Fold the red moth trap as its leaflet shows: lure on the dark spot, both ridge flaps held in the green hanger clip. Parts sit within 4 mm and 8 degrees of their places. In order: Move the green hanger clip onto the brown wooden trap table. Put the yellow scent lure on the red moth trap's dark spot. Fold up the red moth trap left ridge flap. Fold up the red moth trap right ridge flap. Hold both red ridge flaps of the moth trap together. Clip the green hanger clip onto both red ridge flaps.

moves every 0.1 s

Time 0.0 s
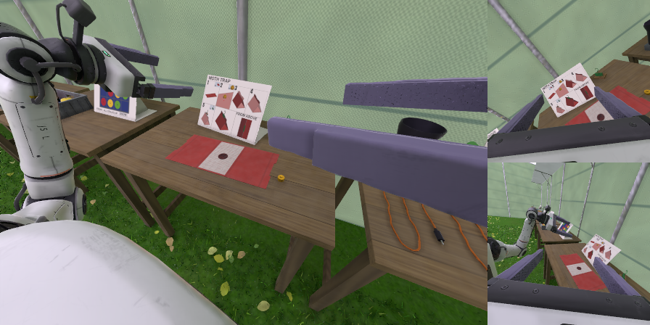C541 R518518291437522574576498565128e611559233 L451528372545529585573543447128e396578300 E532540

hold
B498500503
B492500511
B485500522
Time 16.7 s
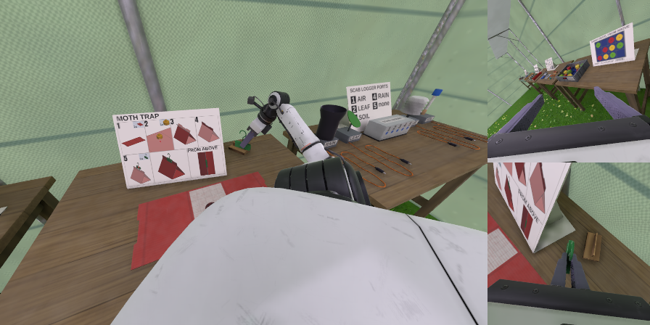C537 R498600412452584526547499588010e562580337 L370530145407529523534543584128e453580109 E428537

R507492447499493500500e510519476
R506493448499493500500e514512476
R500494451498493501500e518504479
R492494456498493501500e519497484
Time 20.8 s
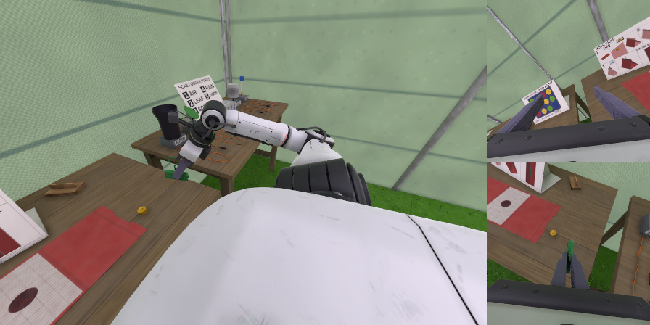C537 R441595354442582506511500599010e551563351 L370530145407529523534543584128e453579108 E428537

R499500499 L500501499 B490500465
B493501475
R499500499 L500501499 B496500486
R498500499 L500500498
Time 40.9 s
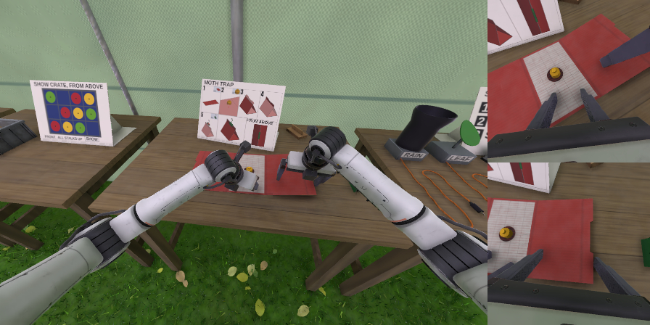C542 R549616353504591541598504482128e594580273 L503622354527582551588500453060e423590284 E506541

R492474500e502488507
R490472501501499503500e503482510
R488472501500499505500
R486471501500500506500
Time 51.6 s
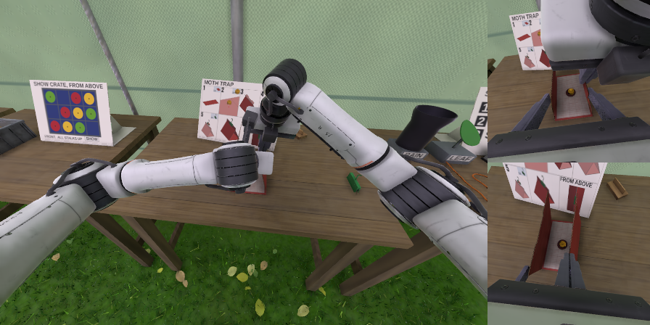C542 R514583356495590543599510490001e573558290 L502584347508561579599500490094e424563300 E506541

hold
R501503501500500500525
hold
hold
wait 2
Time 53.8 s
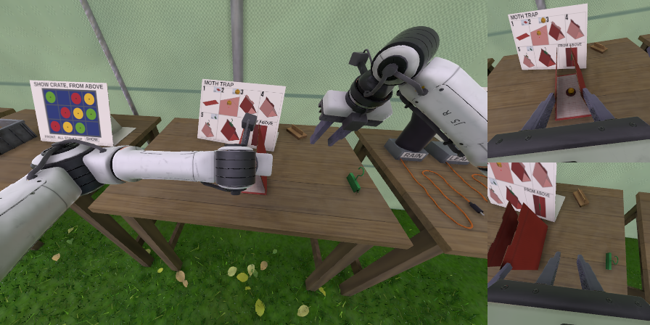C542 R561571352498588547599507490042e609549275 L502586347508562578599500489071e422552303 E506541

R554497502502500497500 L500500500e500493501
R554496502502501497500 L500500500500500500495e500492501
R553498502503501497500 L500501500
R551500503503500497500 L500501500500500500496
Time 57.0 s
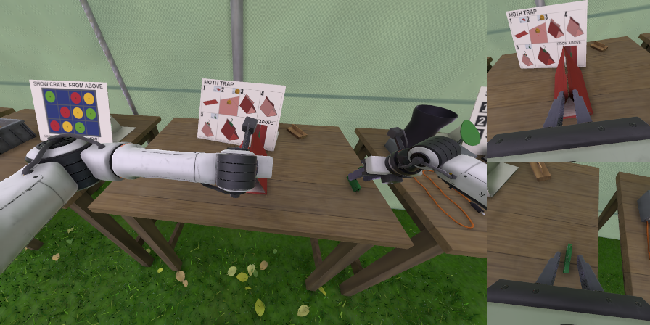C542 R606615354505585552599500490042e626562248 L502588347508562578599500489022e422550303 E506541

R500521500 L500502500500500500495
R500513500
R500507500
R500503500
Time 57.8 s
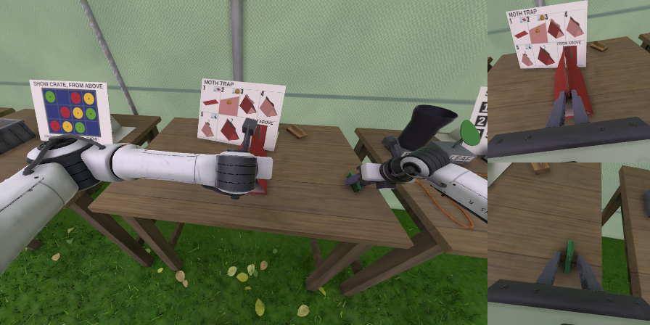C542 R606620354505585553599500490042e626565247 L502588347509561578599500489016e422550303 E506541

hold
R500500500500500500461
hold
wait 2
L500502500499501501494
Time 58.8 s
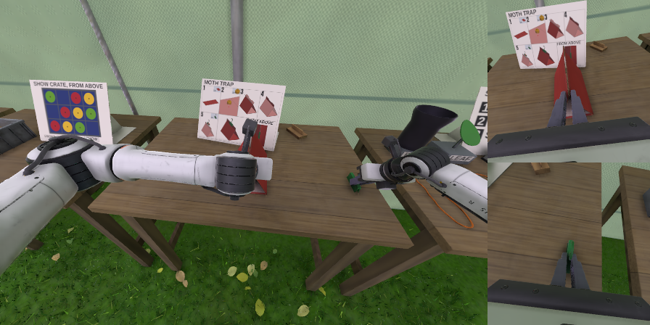C542 R606620354505585553599500490010e626564247 L502588347509561579599500489012e422551303 E506541

hold
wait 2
R500498501
R500494501
R500486500
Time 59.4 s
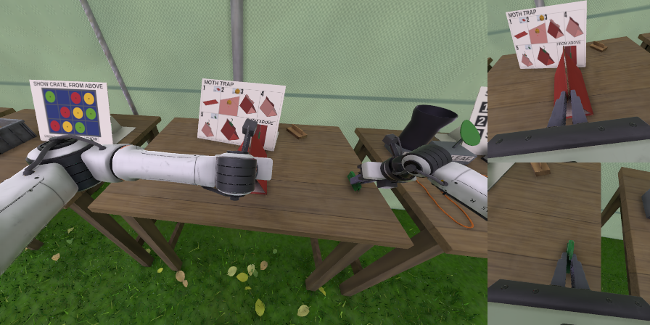C542 R606618354505585553599500490010e626564247 L502588347509561579599500489012e422551303 E506541

R498479500
R491472502
R483469504
R471473506e493492518
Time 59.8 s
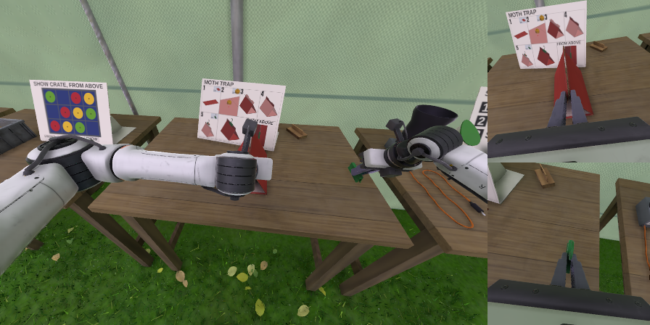C542 R601606355505585553599500490010e625561250 L502589347509561579599500489012e421551303 E506541

R461477508e488495524
R457479510
R455480510
R454480510
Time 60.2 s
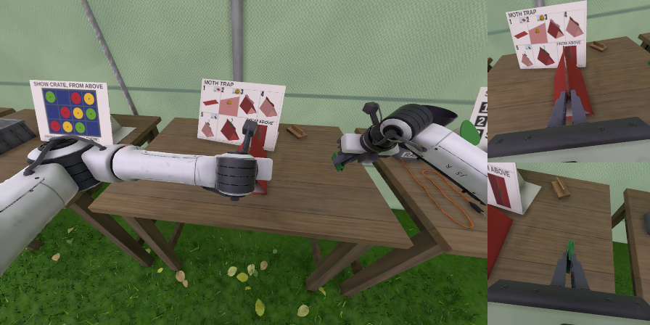C542 R581597359506585553599500490010e618560261 L502589347509561579599500489012e422551303 E506541

R454481509
R455481510
R455480510
R455480509
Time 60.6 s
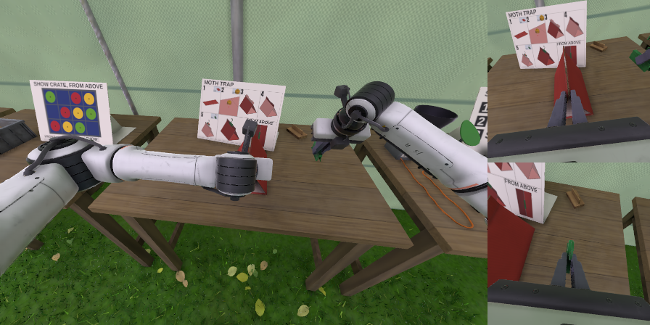C542 R561588363506585552599500490010e607558275 L502589347509561579599500489012e422551303 E506541

R455481509
R455481510
R454480510
R454480509
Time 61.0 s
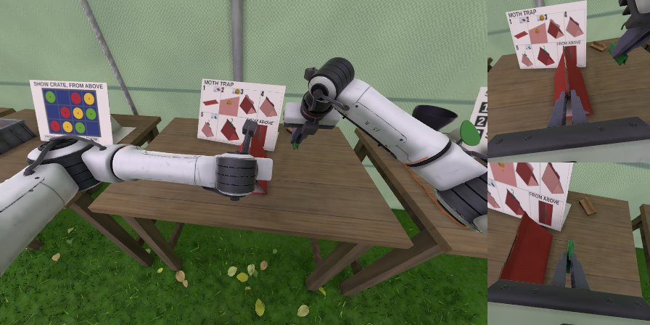C542 R541579367506585552599500490010e592552286 L502589347509561579599500489012e422551303 E506541

R455481509
R454484509
R454489509
R454498507
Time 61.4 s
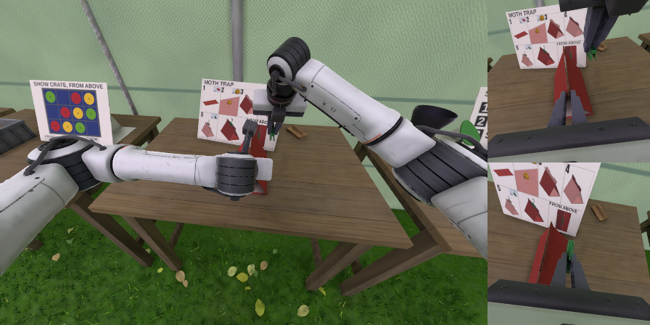C542 R521574371506585552599500490010e574545292 L502589347509561579599500489012e422551303 E506541

R455506506
R462509505
R471510504
R484508502501500501500
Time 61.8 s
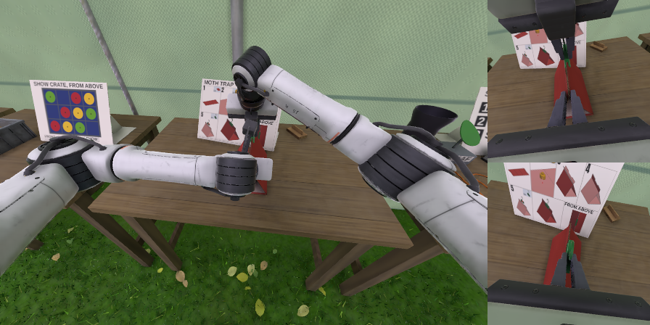C542 R506577373506585553599500490010e559544294 L502589347509561579599500489012e422551303 E506541

R494505501
R498503500
hold
R500500500
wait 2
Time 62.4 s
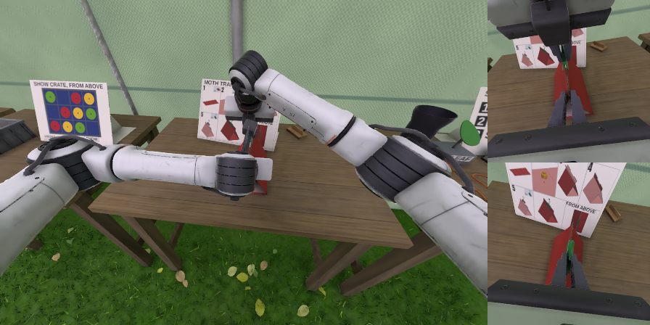C542 R505578373505585553599500490010e558545294 L502589347509561579599500489012e422551303 E506541

hold
R500504501
R500507501
R500510501
R500511501
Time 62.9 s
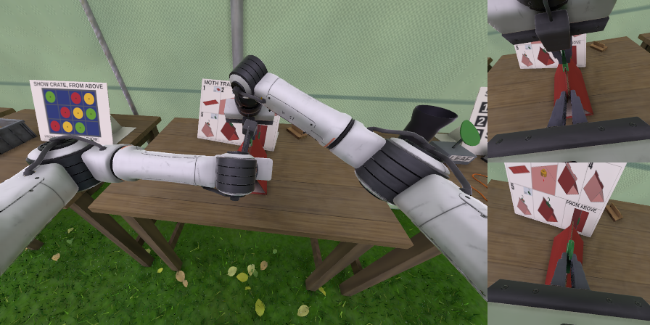C542 R505581373505585553599500489010e558546294 L502589347509561579599500489012e422551303 E506541

R500512500
R500510500 L500502500499500500505
R500508500
R500509500
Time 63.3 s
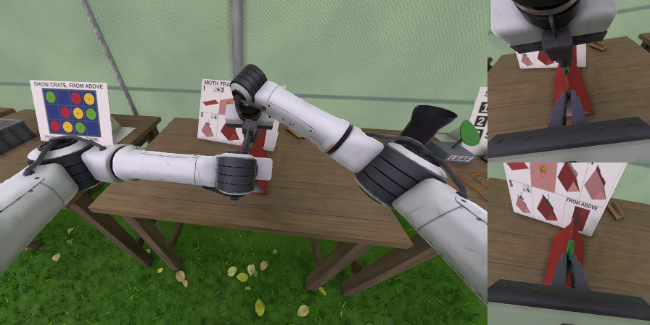C542 R505584373505584553599501490010e559548294 L502589347509561578599500489017e421551303 E506541

R500511500
R500513500
R500515500
R500516500
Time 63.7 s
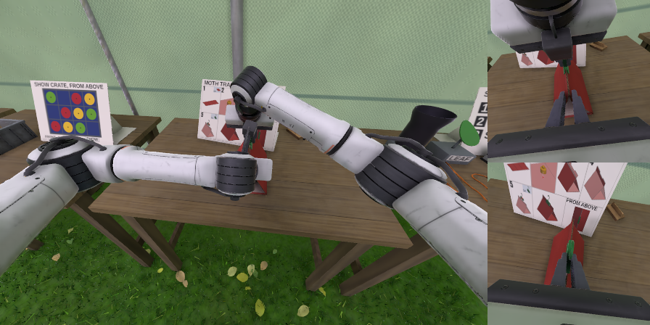C542 R505584373505584554599501490010e559548294 L502589347509562578599500489017e421551303 E506541

hold
hold
hold
hold
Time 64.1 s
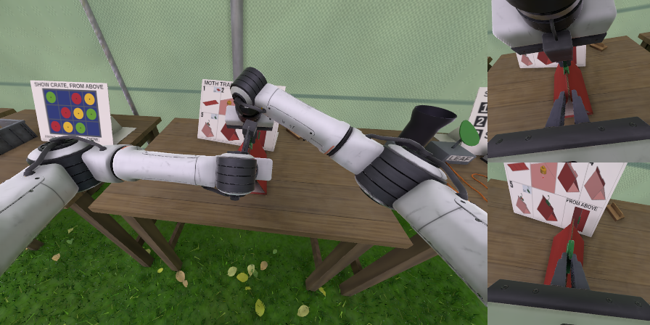C542 R505584373505584555599501490010e560548294 L502589347509562578599500489017e421551303 E506541

L499501504
hold
hold
hold
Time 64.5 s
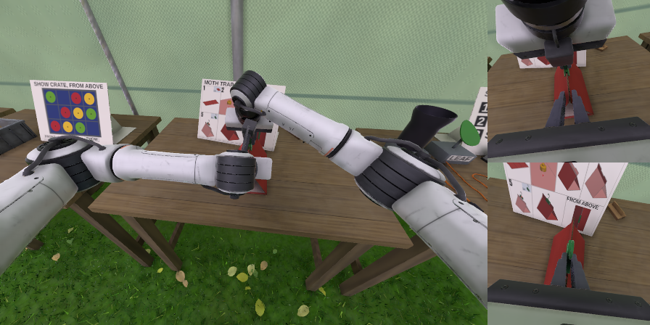C542 R505586373505584554599501490010e560549294 L502589348509562578599500489017e421551303 E506541

L500501501
R501508500
R501509500
R501510499
R501510499
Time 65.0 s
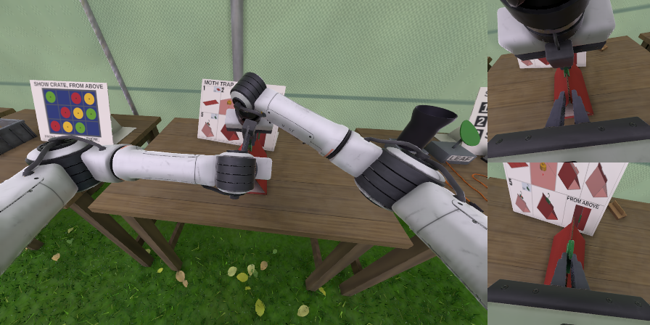C542 R505587373505584554599501490010e560550293 L502589348509562578599500489017e421551303 E506541

hold
R501506500498501499500
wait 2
R501504500 L500501501500500500513
R501502500498501500530
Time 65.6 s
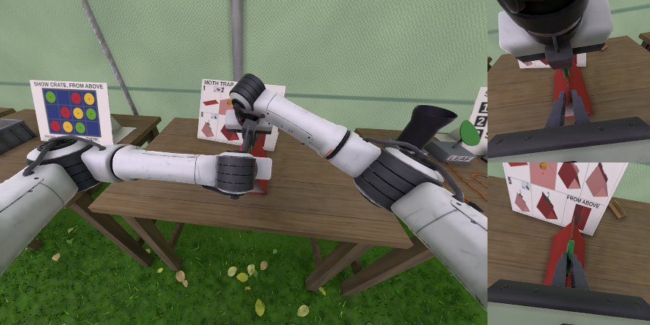C542 R505587373505584554599500490010e560550293 L502589348509562578599500489017e421551303 E506541

hold
L500500500
R501502499
hold
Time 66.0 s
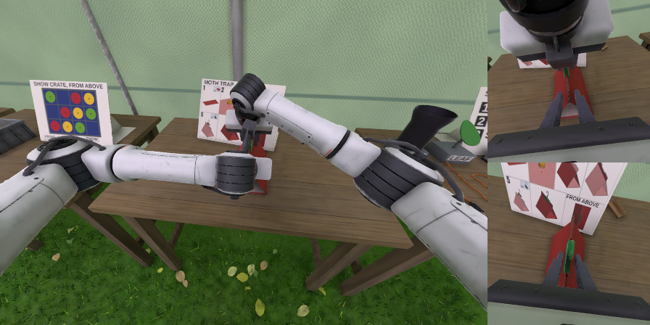C542 R505588373506584553599500489039e559550293 L502589348509562578599500489030e421551303 E506541

hold
R500498500
R500495500 L500498497
R500490500 L499495493
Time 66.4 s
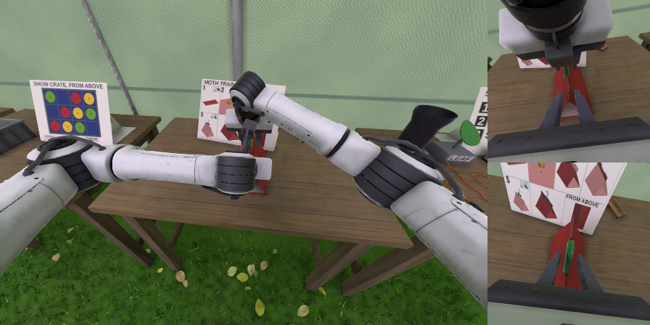C542 R505587373506585553599500489040e559549293 L502589347509562578599500489030e421551303 E506541

R500480500 L498488485e501484502
R500469500 L496483479500500500531e499470503
R500462500 L489483480498501501500e490474500
R501462499500499500520 L479486485496502501500
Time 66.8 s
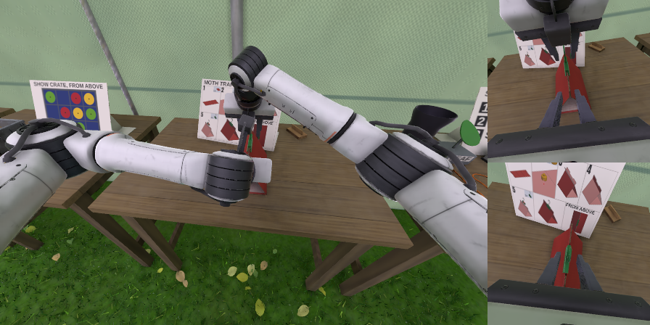C542 R505574373505585553599500489040e557542294 L499583340509562578599500488042e419542303 E506541

R507466497 L468490493495503501500
R514471495501498500500 L459494500493504502500
R527480490501497500500e528502499 L455495503492504502500
R537489486501496500500e540510497 L454495503492504501500
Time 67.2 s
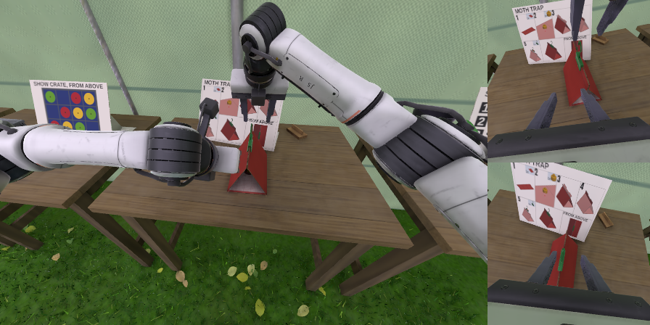C542 R512562370504584554600500492060e564538294 L483579338512570571598500483061e400539295 E506541

R542494484502495500500 L456496503493504501500
R543495483502494499500 L460496503494504501500
R542494483501495499500 L471497502495503501500
R538495485500495500500 L483498501497501501500
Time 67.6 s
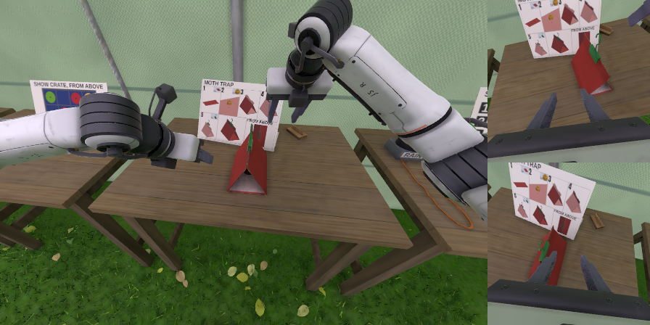C542 R530559363500582557600500500060e584542290 L466577339516576563597499477061e383538282 E506541

R528497490500496500500 L493500501
R516499494
R506500497 L499501500500500500500
hold
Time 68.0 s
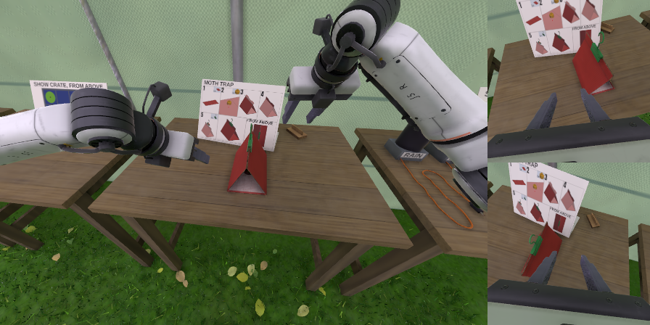C542 R538557360498582557600500504060e592543286 L464577339515576563597500476061e381538280 E506541

hold
R500501500500500500500
hold
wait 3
L500500499
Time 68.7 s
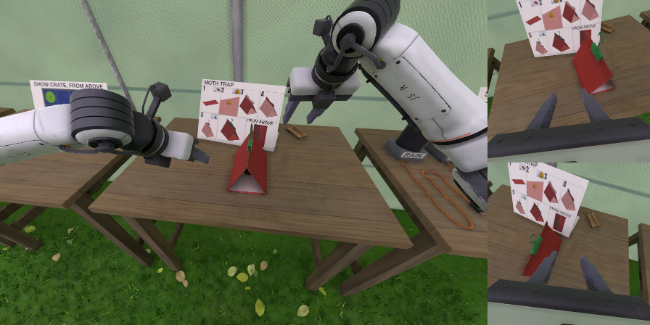C542 R538558360498582557600500504060e592543286 L464577339515576563597500476061e381538280 E506541

hold
L500499499
hold
L500500500
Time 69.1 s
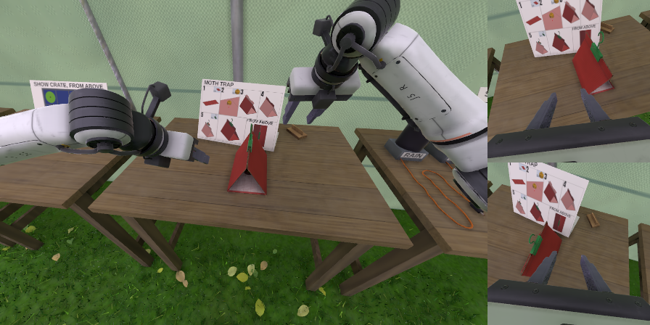C542 R538558360498582557600500504060e592543286 L464577339515576563597500476061e381538280 E506541

hold
hold
hold
hold
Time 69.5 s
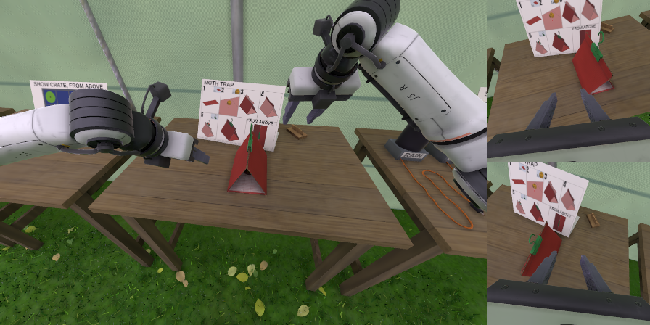C542 R538558360498582557600500504060e592543286 L464577339515576563597500476061e381538280 E506541

hold
hold
hold
hold
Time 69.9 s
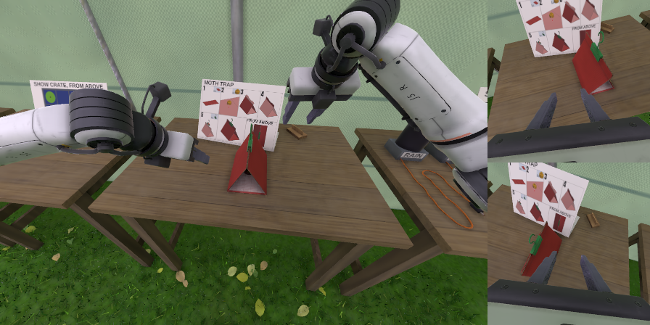C542 R538558360498582557600500504060e592543286 L464577339515576563597500476061e381538280 E506541

done
